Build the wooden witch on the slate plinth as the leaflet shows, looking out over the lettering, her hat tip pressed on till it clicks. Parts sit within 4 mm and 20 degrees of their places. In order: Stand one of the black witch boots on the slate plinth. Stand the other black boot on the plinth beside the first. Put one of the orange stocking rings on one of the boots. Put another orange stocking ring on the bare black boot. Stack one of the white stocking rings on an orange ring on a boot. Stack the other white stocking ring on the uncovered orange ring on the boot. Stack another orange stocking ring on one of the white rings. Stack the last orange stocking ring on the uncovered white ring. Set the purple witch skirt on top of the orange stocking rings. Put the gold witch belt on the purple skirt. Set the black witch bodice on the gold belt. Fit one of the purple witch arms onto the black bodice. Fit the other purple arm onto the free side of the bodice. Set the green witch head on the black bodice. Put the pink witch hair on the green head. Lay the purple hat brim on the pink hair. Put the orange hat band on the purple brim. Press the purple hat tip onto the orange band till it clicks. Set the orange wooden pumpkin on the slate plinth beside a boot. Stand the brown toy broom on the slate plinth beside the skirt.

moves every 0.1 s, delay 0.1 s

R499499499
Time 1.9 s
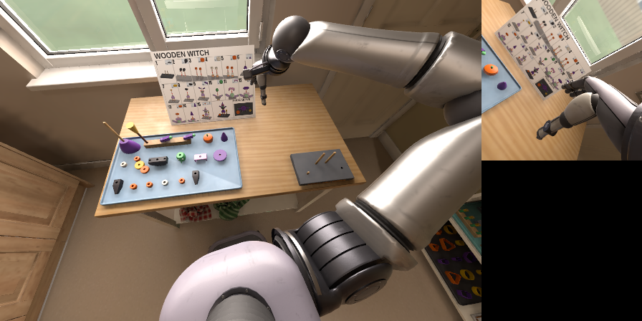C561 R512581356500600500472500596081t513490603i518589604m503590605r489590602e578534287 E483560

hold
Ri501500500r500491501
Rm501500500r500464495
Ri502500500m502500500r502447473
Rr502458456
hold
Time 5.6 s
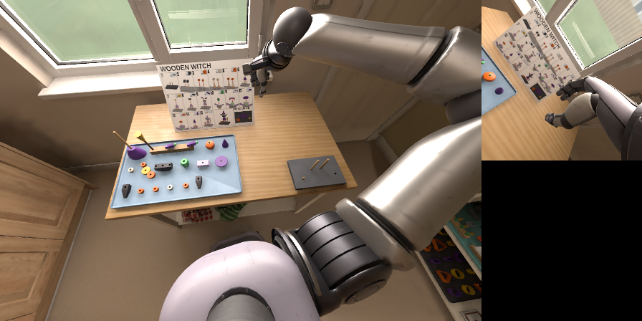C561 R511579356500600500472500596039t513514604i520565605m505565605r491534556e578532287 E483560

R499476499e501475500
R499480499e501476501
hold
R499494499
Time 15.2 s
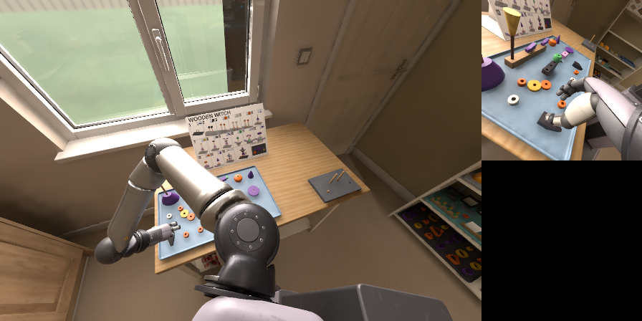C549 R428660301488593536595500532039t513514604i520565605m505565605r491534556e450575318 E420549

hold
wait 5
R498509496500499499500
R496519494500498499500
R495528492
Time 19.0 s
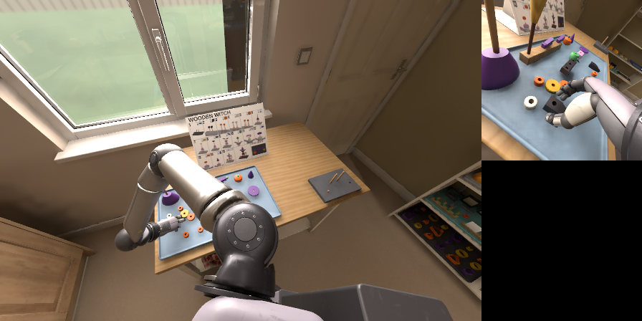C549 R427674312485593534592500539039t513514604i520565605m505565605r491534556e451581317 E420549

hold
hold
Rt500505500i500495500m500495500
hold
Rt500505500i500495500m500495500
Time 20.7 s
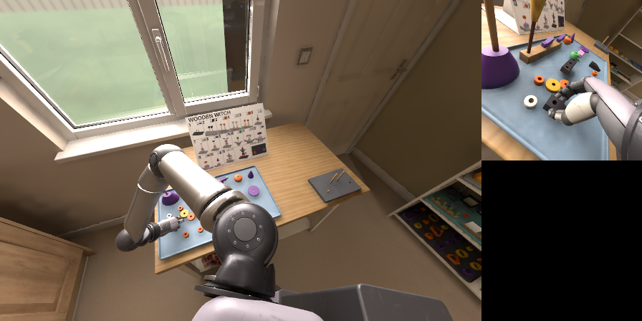C549 R427672312485593534592500539020t513523604i520555605m506555605r491534552e451580318 E420549

R501459499e513480514
R501459499t501514496r500501498
R501465499
R500476499
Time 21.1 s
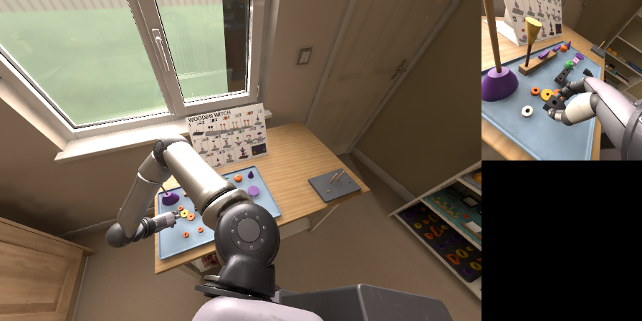C549 R427659312485593534592501539020t513523604i520555605m506554605r491534549e455573322 E420549

Rr500501498
hold
R500498499
hold
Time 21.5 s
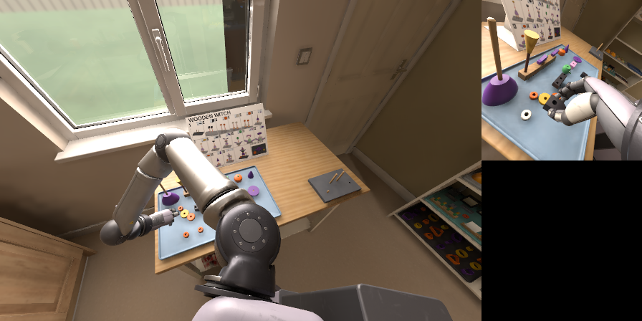C549 R427656312485593534592500539020t513523604i520555605m506554605r491535548e456572323 E420549

hold
B500500496
B500501486
B501503471
B502504456
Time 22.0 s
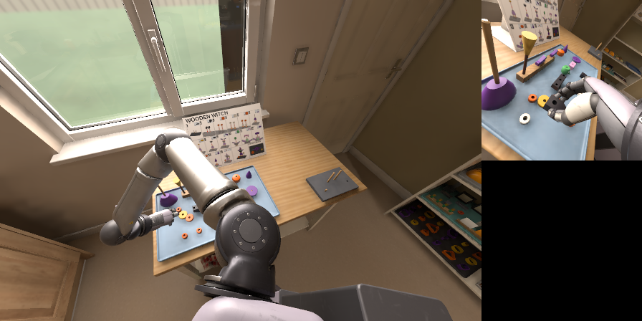C549 R427656311485593534592500539020t513523604i520555605m506554605r491535548e456572322 E420549

R501499499 B502505445
B502506436
B502507431
B503507430
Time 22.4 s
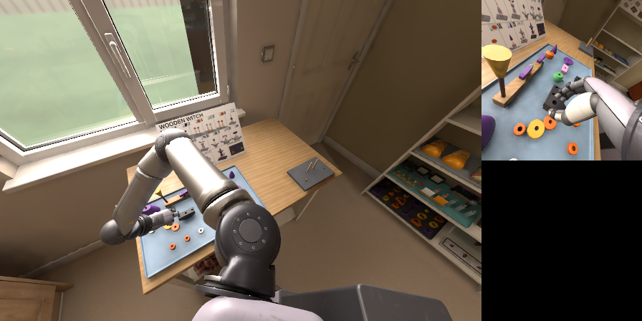C549 R427656312485593534592500539020t513523604i520555605m506554605r491535548e456572322 E420549

B503506432
B503505438
B502505447
B501504459
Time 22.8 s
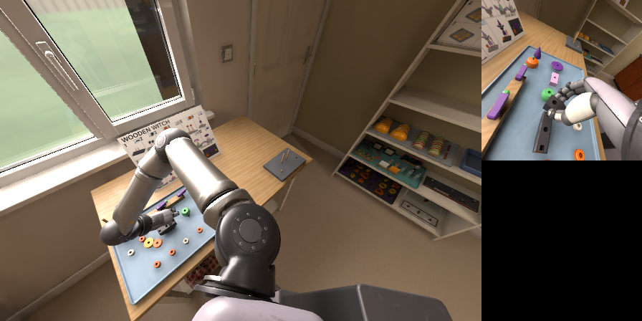C549 R427656312485593534592500539020t513523604i520555605m506554605r491535548e456572322 E420549

B501502473
B500501488
B501500492
B503500483
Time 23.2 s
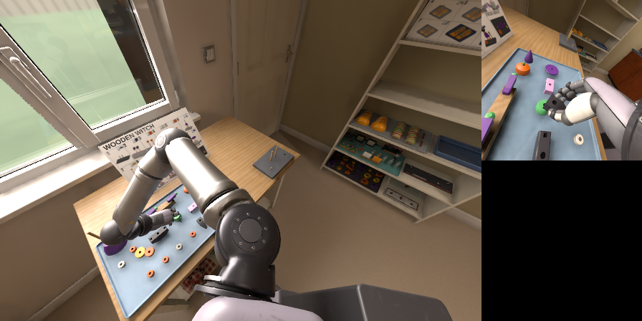C549 R427656312485593534592500539020t513523604i520555605m506554605r491535548e456572323 E420549

B506500469
B508500456
B510499445
B511499436
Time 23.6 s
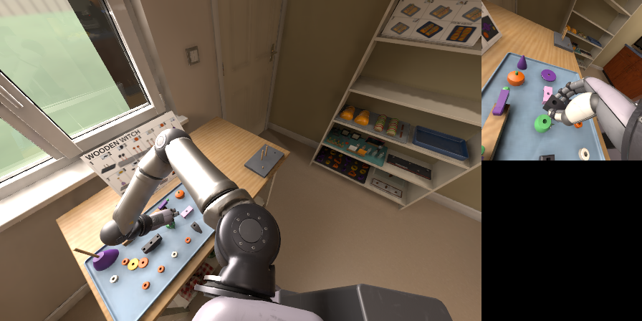C549 R427656312485593534592500539020t513523604i520555605m506554605r491535548e456572323 E420549

B512499430
B513499427
B513498426
B513498428
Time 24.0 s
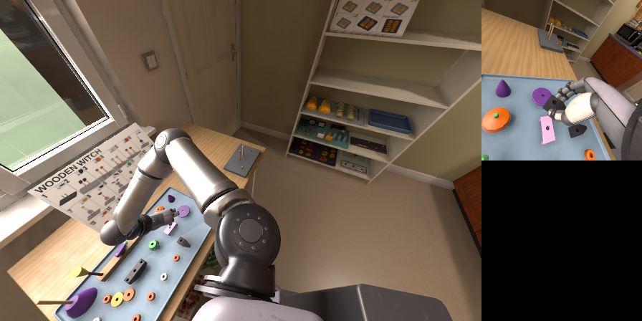C549 R427656312485593534592500539020t513523604i520555605m506554605r491535548e456572323 E420549

B512499433
B510500441
B508499450
B507499462
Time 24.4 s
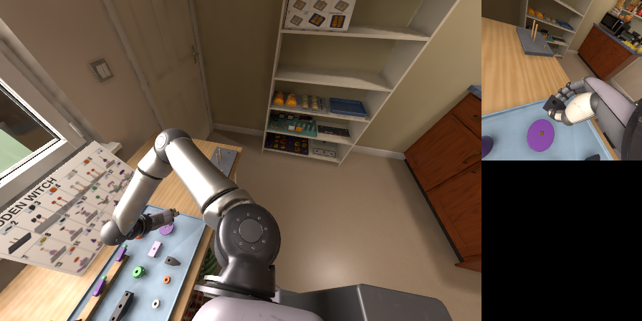C549 R427656312485593534592500539020t513523604i520555605m506554605r491535548e456572323 E420549

B505500475
B502500488
hold
hold
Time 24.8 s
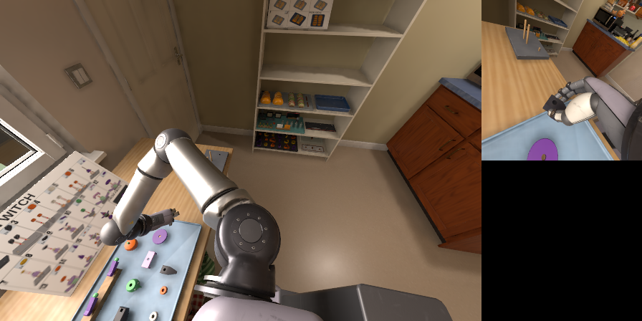C549 R427656312485593534592500539020t513523604i520555605m506554605r491535548e456572323 E420549

hold
hold
hold
E513500
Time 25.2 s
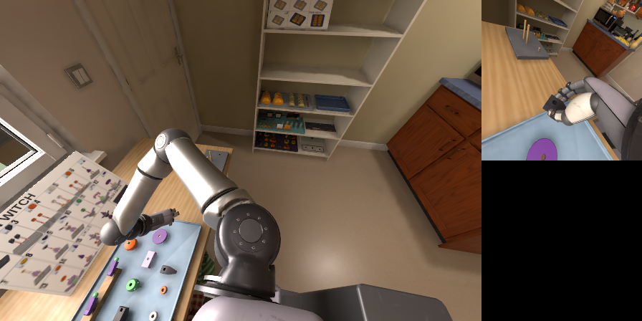C549 R427656312485593534592500539020t513523604i520555605m506554605r491535548e456572323 E420549

E538500
E572500
E604500
E627500
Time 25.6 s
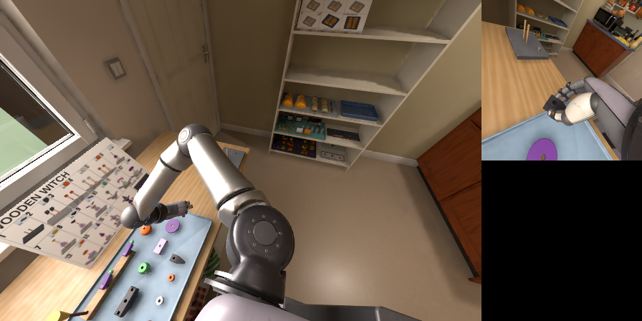C549 R450656327494593537599500515020t513523604i520555605m506554605r491535548e481572330 E434549

E637500
E633500
E615500
E584500
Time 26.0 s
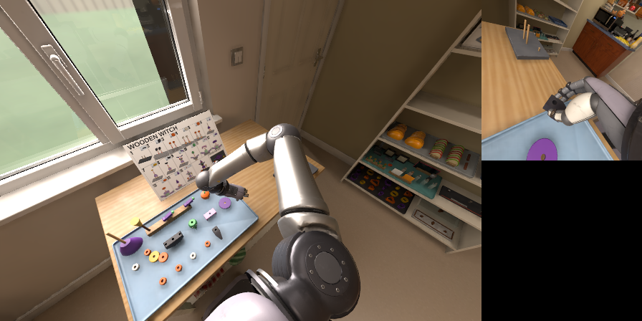C549 R511656337515593534591500459020t513523604i520555605m506554605r491535548e539572323 E467549

E548500
hold
hold
hold
